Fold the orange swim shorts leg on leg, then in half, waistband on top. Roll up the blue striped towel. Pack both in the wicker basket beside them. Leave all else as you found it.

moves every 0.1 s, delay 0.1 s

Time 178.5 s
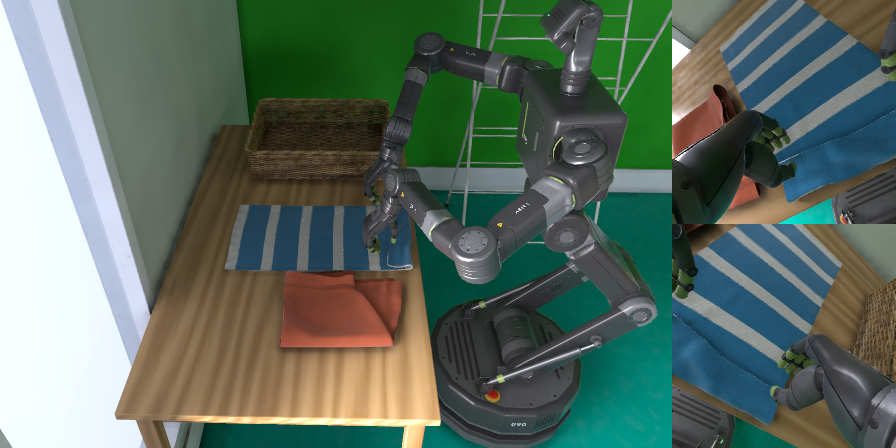C538 R536754603533594493406533500030t515524625i521569625m504569626r487569622l473571609e571668674 L533754552533594506594467496029t515475624i521431625m504430625r487430622l472429609e574699476

R521499499503501513500 L518499494498499514500e510501486
R522500499503500514500 L518500494498500514500
R523502498503500515500e498510498 L520502494498500514500
R522503498502500515500e496511493 L520503494498500514500
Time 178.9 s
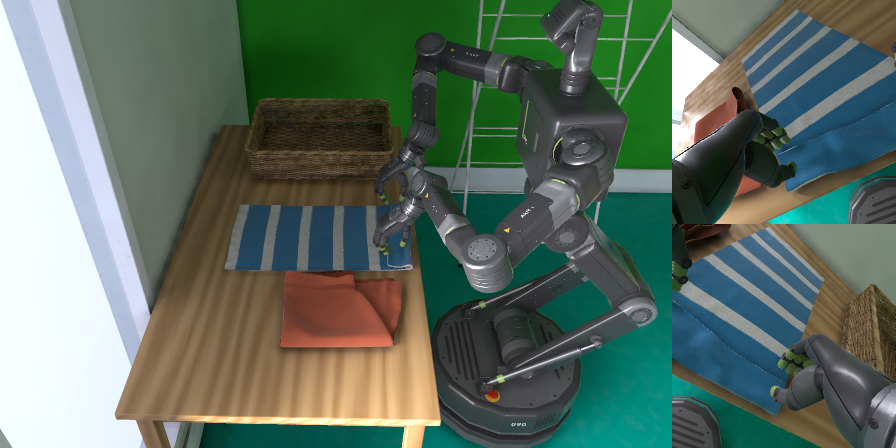C538 R542754603516599496401516502030t515524625i521569625m504569626r487569622l473571609e572670676 L539754550516599504599484498029t515475624i521431625m504430625r487430622l472429609e578700470

R520504497502500513500e495514492 L518504494498500514500
R518505498502500512500e495517492 L516505495499500512500
R513506499501500510500 L512506497499499510500
R510506500501500508500 L509506498499499508500
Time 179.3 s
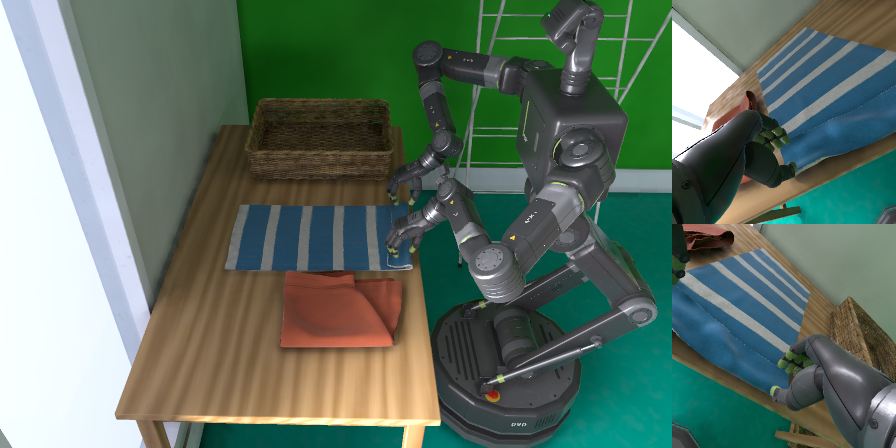C538 R551756602494600500400494502030t515524625i521569625m504569626r487569622l473571609e571675673 L546756547494600501600506498029t515475624i521431625m504430625r487430622l472429609e583704467

R506509500501500506500 L506508499499500506500
R504512500500500505500 L504511499500500504500
R502514500e503519499 L503515499500500503500
R502515501500500502500e506522503 L502515499500500502500
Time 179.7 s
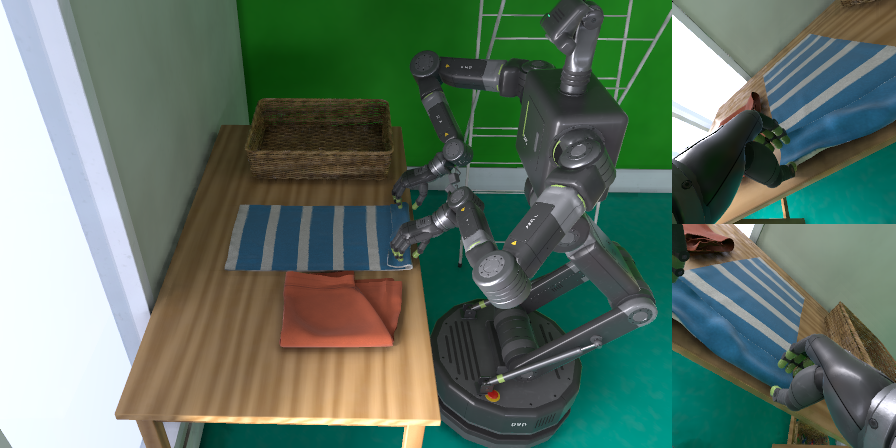C538 R553760602484599500401484502030t515524625i521569625m504569626r487569622l473571609e570682671 L548759546484599500599516499029t515475624i521431625m504430625r487430622l472429609e586708467

R501510501e505516503 L502510500
hold
hold
hold
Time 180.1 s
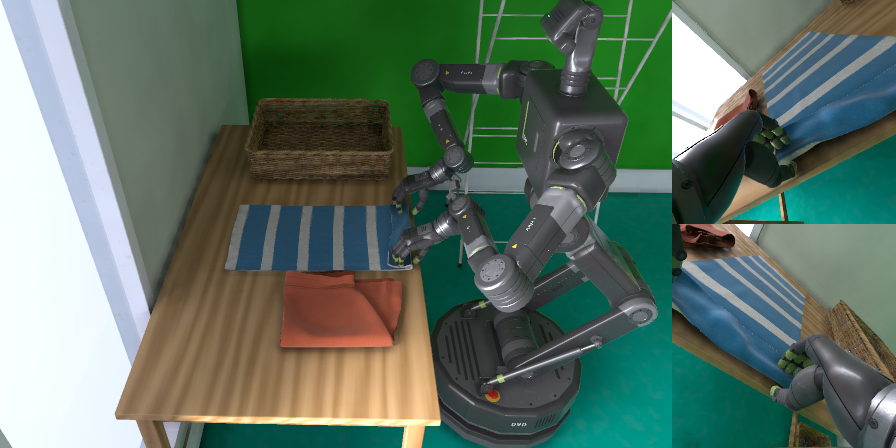C538 R553764602482598500402482502030t515524625i521569625m504569625r487569622l473571609e571688672 L549764546483598500598517499030t515475624i521431625m504430625r487430622l472429609e587710467

hold
hold
L500499501
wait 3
R500499500t500503500i500499500m500499500r500496500l500496500 L500499500t500499500i500501500r500504500l500504500
R499499500t500509498i500496499m500497499r500494500l500494500 L499499500t501491499i500505499m500502500r500506500l500505500
Rt500504500i500496500m500496500r500497500l500497500 L498499500t500497500i500504500m500505500r500503500l500503500
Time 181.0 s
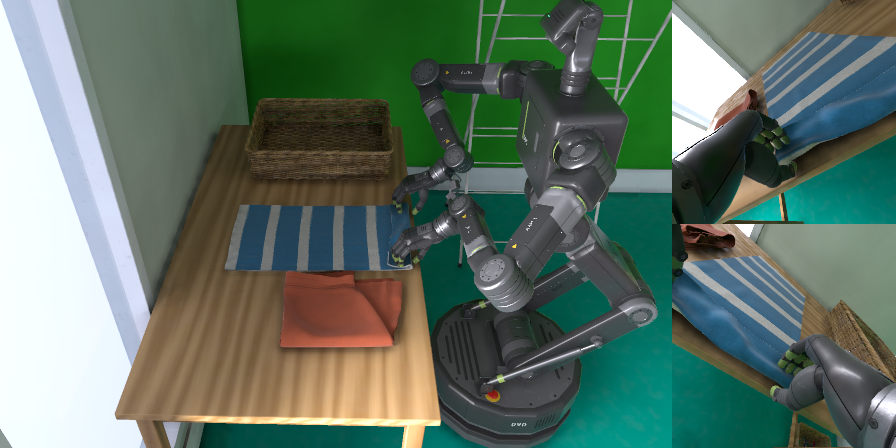C538 R553764602482598500402482502030t515524625i521569625m504569625r487569622l473571609e571688672 L548764546483598500598517499029t515475624i521431625m504430625r487430622l472429609e587710467

R499499500t501508498i500496499m500497499r500497500l500496500 Lt501494499i500504499m500502500r500503500l500503500
R499499500t500499501i500500501m500499501l499499500 L499499500500501501500t501484495i499509497m500505498r500503500l500504500
R498499500t500502500i500496500m500495500r500497500l499497500 L499499500t503472489i499515495m501508497r500504500
Rl500498500 L499499500t503475490i499514496
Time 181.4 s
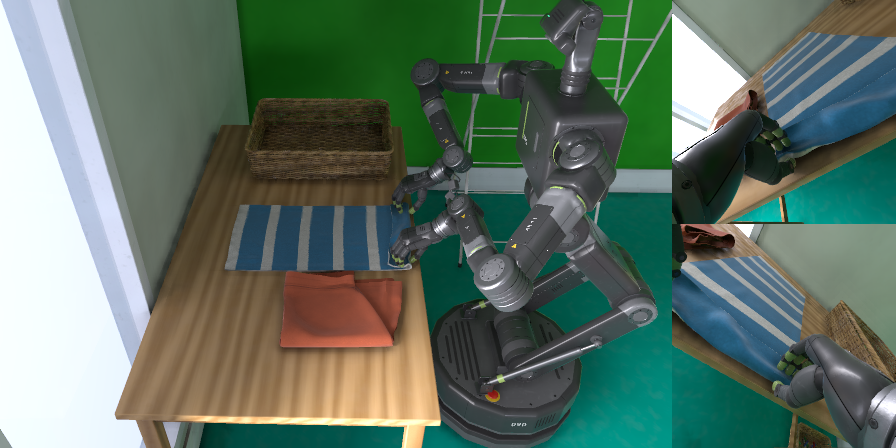C538 R553764602482598500402482502018t516532623i521565625m504565625r487564622l473566609e571688672 L548764546483598500598517499019t516469623i521436625m504434625r487436622l472434609e587710467

R499499500t500505499i500497499m500498499r500496500l500496500 L499499500m500506498r500503500l500502500
R499499500t501517494i500492497m501496498r500496500l500496500 L499499500t502483492i500513496m500505499l500503500
R498499500t503527489i499487495m501493497 L499499500t502482492i500514496m500506499r500503500l500503500
Rt503526488i499486495 L499500500t502481491m500506499r500503500l500503500
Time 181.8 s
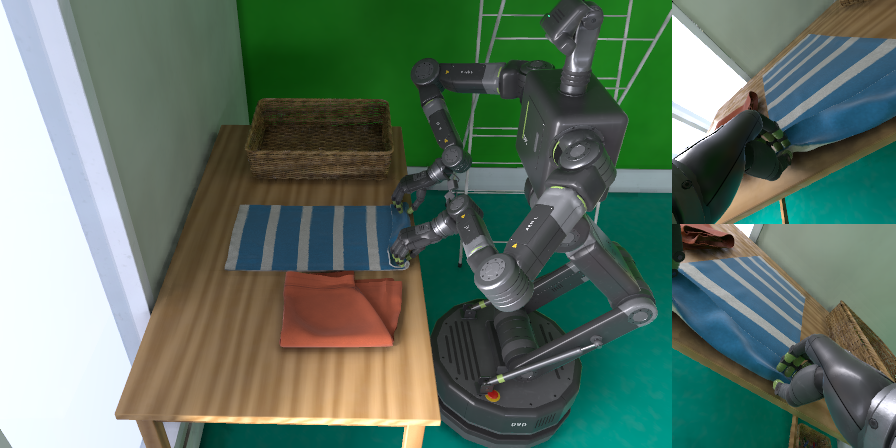C538 R552764602482598500402482502009t516537623i521560624m504561624r487560622l472562609e571687672 L547763546482598500598518498002t516457620i521440624m504439623r487440622l472438609e587710467

R499499500t502521490l500499500 L498500500i499515495m500507498r500503500l500503500
R499500500m500494498r500499500l500499500 Lt502479490i499516494m500507498r500503500l500503500
R498500501t503521490i500486495r500498500l500498500 L498500500
Lm500507498r500502500l500502500
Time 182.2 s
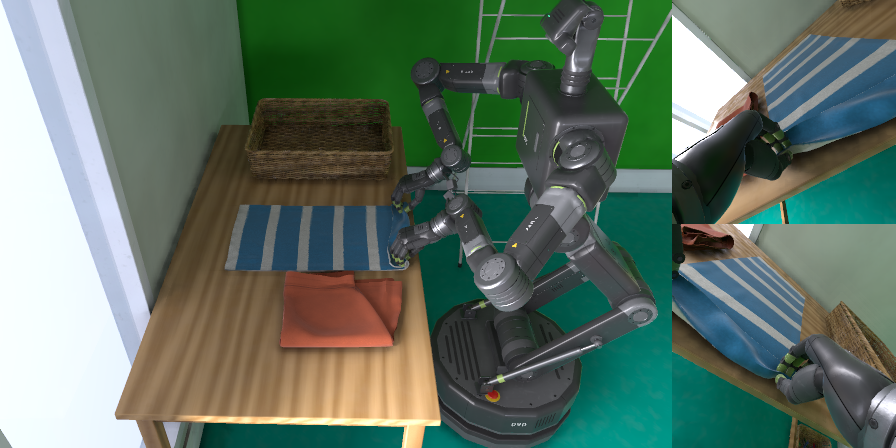C538 R551763602482598500402482502001t516543621i520559624m504559624r487558622l472560609e571687672 L546763546482598501598518498001t517457621i521441625m504441624r487444622l472442609e587709467

Ri500485495m500493498r500498500l500498500 Lt502478489i498517494
Rt502522490
Rt502522489i499484494 Lm501507497r500501500l500501500
Rt502523489m500492497r500498499l500499500 Lt502477489i499518493m501508497r500502500l500501500
Ri499483494l500498500
Ll500501500
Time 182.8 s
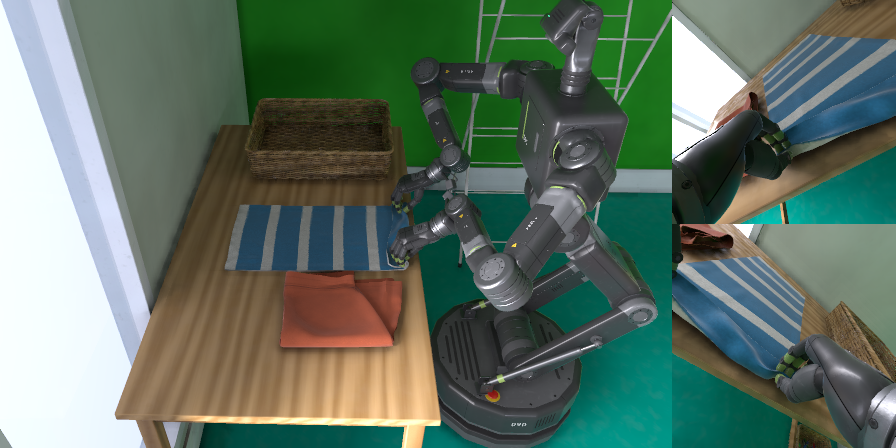C538 R551763602482598500402482502001t516543622i521560625m504558624r487555622l472557609e571687672 L546763546482598500598518498000t516457622i520441625m504442625r487447622l472444609e587709467

Rt502524488r500499500 Lt502476488l500501500
Rt502524488i498483493m501492497r500499500l500499500 Li500519493
hold
Ri499482493r500499500 Lm500508497r500501500l500501500
Lm500509496
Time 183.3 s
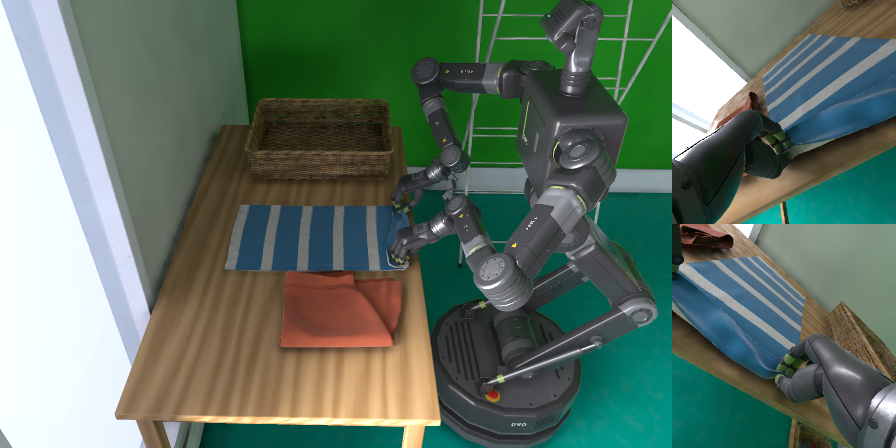C538 R551763602482598500402482502000t516543622i520559625m504557625r487554621l472555609e571687672 L546763546482598500598518498000t517457622i524442626m504442625r487447622l472445609e587709467

Ri499482493 Lt502475488
Rt502525487m500492496r500499500 Ll500501500
Lr500501500
Li495519492
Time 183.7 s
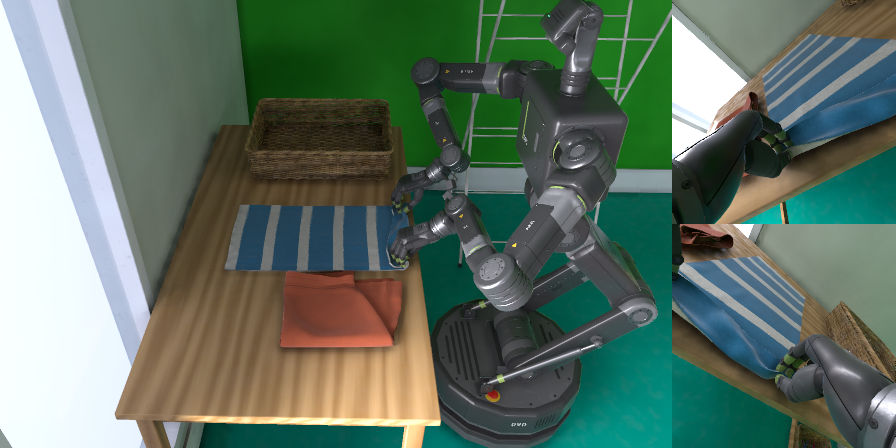C538 R551763602482598500402482502000t516543622i520559625m504557624r487553622l472555609e571687672 L546763546482598500598518498000t517456622i524442626m504442625r487448622l472447609e587709467

hold
R500497500500500498500m501492497 L500498499500500498500i497520492
R498494500500500496500 L499494499500500496500
R496490501500500495500 L497491499500500495500
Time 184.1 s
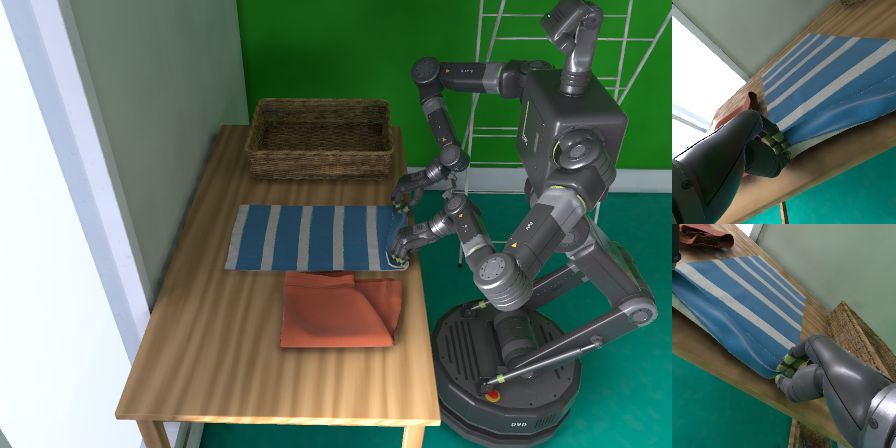C538 R551763602484599500401484502000t516543622i520559625m504557625r487553622l472555609e571686672 L546763546484599500599516498000t515456622i520441626m504443625r487449622l472447609e587709467

R495488502500500494500 L497488499500500493500m501510496e492487500
R495488501500500492500 L497488499500500492500t503475487
R495488501500500491500 L496488499500500491500l500501500
R494489501500500490500 L495489499500500490500t503474487r500501500
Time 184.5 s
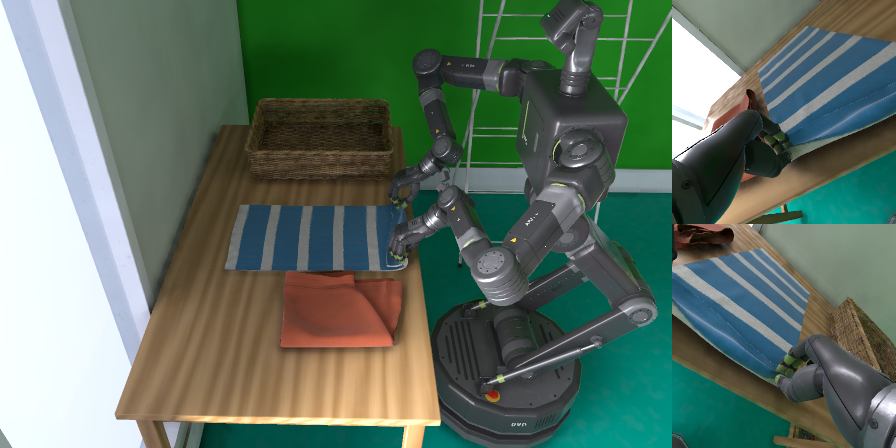C538 R549759602494600500400494502000t516543622i520559625m504557625r487553622l472555609e572681674 L545759545494600500600506498000t516457622i522442626m504443625r487449622l472447609e584705466

R494491501500500490500e500482502 L495490499500500490500
R493492501500500489500i500482493l500499500 L495491500500500489500i498520492
R493492501500500489500 L495491500499500489500
R493493501500500489500 L495492500499500489500i498521491
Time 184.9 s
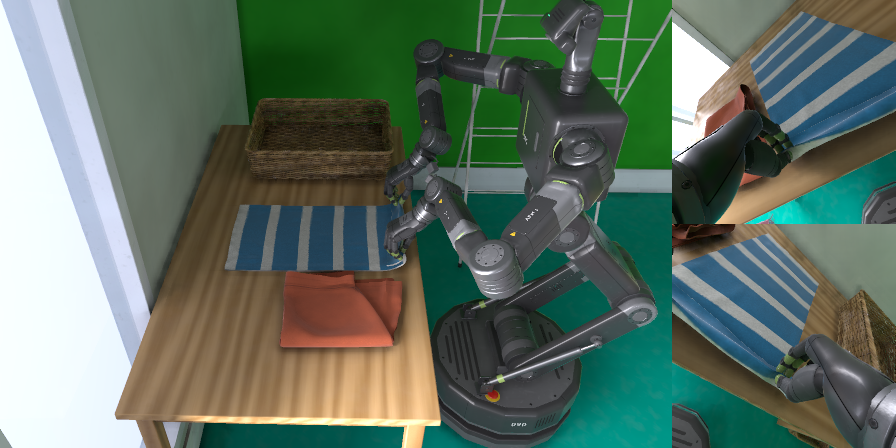C538 R547756603508600500400508502000t516542622i520559625m504556625r487552622l472555609e572674675 L543756545507600500600493498000t516457623i522442626m504443625r487450622l472448609e581700467

R494493501500500489500 L495492500500500489500
R495495501500500490500 L496494499500500489500m500510496l500501500
R495495501500500491500 L495495499500500490500i491515493r500501500
R495496501500500491500 L496497499500500491500t503474487
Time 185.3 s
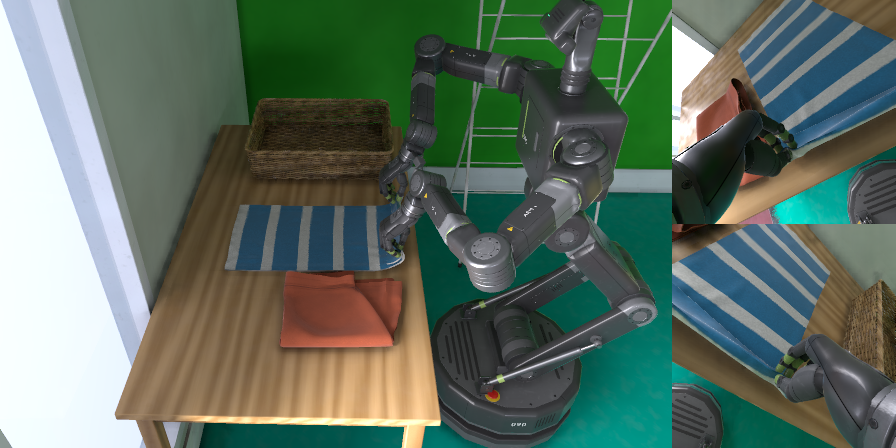C538 R544753603525597500403525502000t517542622i522559625m505556625r487552622l473554609e572670675 L541753545525597500597475498000t516456622i529447625m504443626r487450622l472448609e578697469

R495497501500500492500 L496497499500500492500m501511495
R496498501500500493500 L496498499500500494500i493517493
R497499501500500494500e498496497 L497498499500500495500
R498499501500500496500 L499499500500500496500i496519492
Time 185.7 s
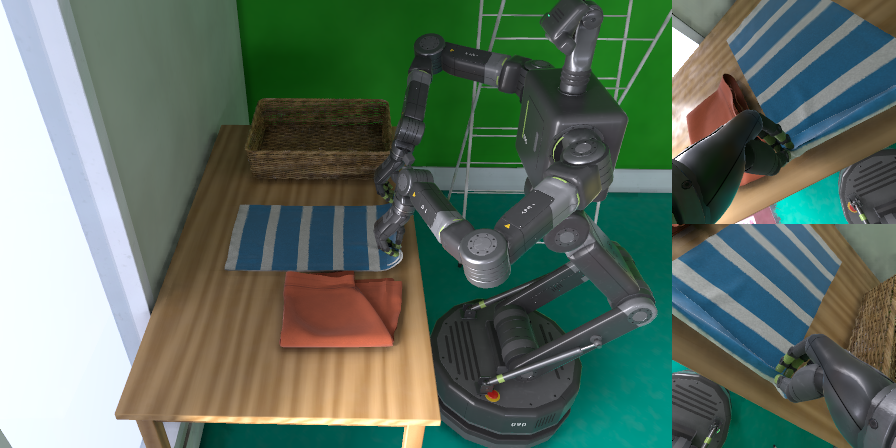C538 R543752603536593499407536501000t517542622i522559625m505556625r487552622l473554609e571669674 L539752545536593500593464498000t512455622i521444626m503443626r487451622l472449609e576696471

R500499501 L500499499
Rt502526487 Lt508474486i500520491r500501500l500501500
hold
Rm500492497r500499500
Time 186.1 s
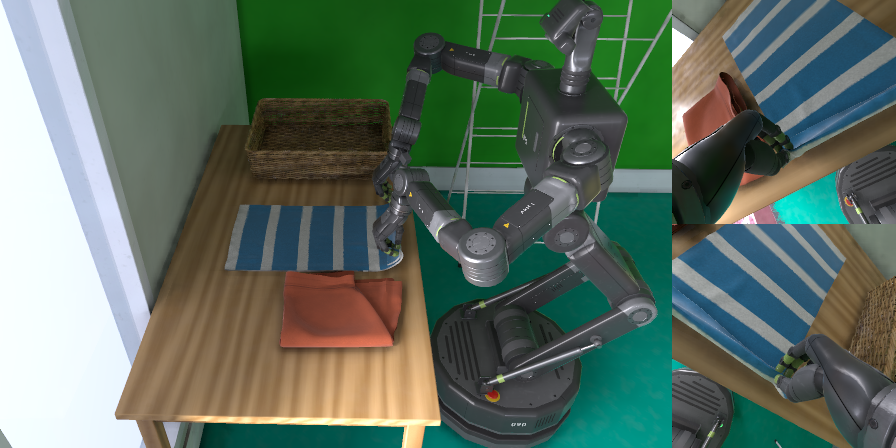C538 R542752603538592499408538501000t517542622i522559625m505556625r487552622l473554609e571668673 L539752545538592500592462498000t512455622i522444626m503442627r487451622l472449609e576696471

Ri498482493
hold
Rt502527487i499481493
R500500502500500498500l500499500 L499500499499500498500
R498500502500500496500m500492496r500499500 L498499499499500496500
R496501502501500494500t502528486i497481492m500491496 L496499499499500494500
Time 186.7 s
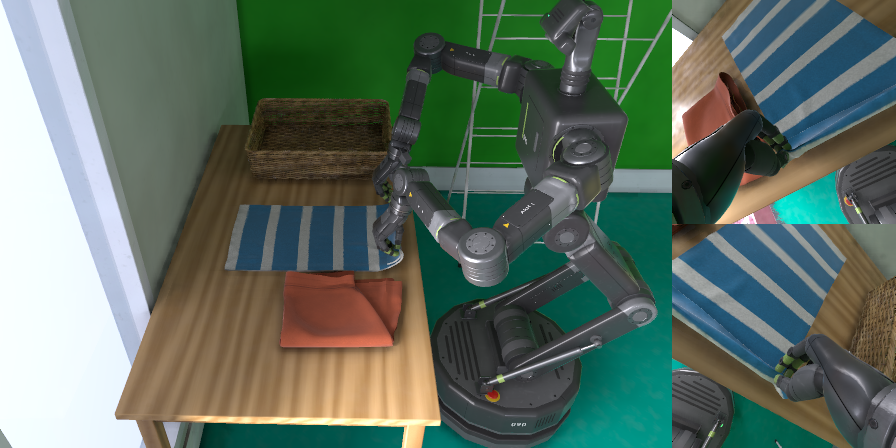C538 R542752603539592499408539501000t518542623i523559626m504555625r487552622l473554609e570668673 L539752545539592500592461498000t510455622i518444626m503442627r487452622l472450609e575696472

R495501501501500493500l500499500 L495499498499500493500
R494501501500500492500i496480492r500499500 L494499499499500492500
R493500501500500491500 L493499499499500492500
R492500502500500491500 L492499499499500492500
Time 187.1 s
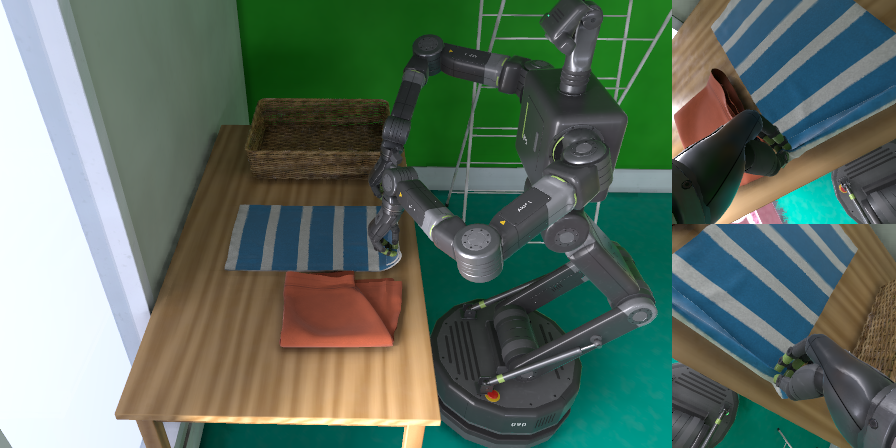C538 R540753603548588499412548501000t518542623i523559626m503554625r487551622l473552609e569669671 L537752545548588499588452498000t510455622i518444626m503442627r487452622l472450609e573696475

R490501502500500492500 L491499499500500492500
R489502502501500493500 L490500499500500492500e492496511
R488501501501500493500 L489500499499500493500
R488501501500501494500 L488500499499500494500
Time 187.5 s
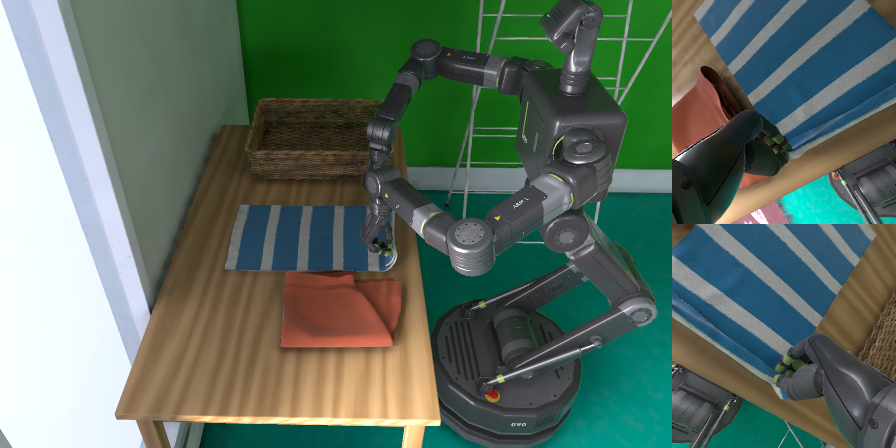C538 R536753603558582499418558501000t518542623i522559626m503554625r487550622l473552609e567671667 L534751545558581499581442498000t510455622i518444626m503442627r487452622l472450609e570695479

R487501502500500495500 L488500499500500495500
R487503502501500496500 L487501499500500497500
R487504501501500497500t502529485e494504486 L487503499499500498500
R487505501500500498500 L487507499499500498500
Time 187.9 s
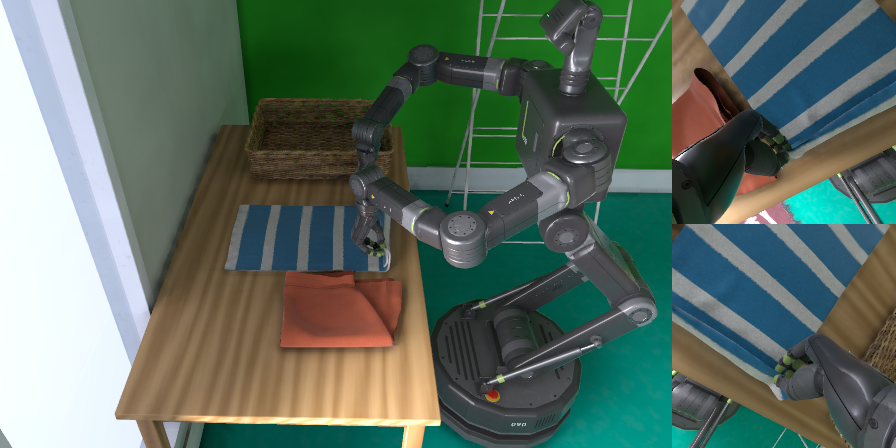C538 R531754603564577499423564501000t518542623i522558626m503554625r487550622l473552609e565674663 L529752545564577499577436499000t510455622i518444626m503442627r487452622l472450609e567694484

R486507502500500498500 L488510499
R487508502 L488511500500500499500
R488508501 L489511499
R489507501 L490509499
